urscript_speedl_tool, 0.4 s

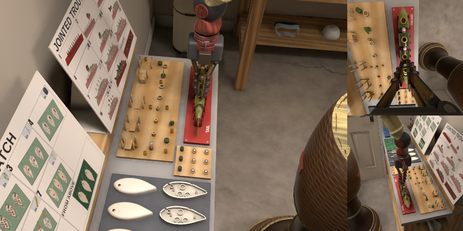R 99 759 765, 0 100 -2, 99 -1 -10, 8. Base. Camera 852, 2 76 65, 100 -2 0

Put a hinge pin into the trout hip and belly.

speedl(in_tool([0.001, -0.001, 0.002, -0.01, 0.00, 0.00]), a=5)
rq_move(211)
set_base([0.000, 0.000, 0.000])
